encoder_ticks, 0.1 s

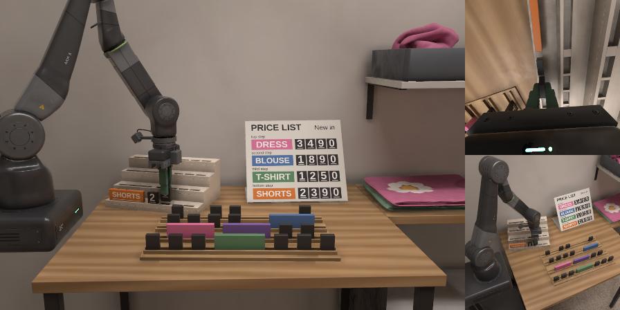R joints -25 36 112 0 31 -136, 413 97 865, 0 0 -100, 31 95 0, 11. Torso joints 465. Base. Camera 572 -1167 1225, 2 98 -20, 100 -3 -1
1758,2460,3324,2052,2406,495,11,465,0,0,2048

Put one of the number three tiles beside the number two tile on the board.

1758,2463,3326,2052,2401,497,0,465,0,0,2048
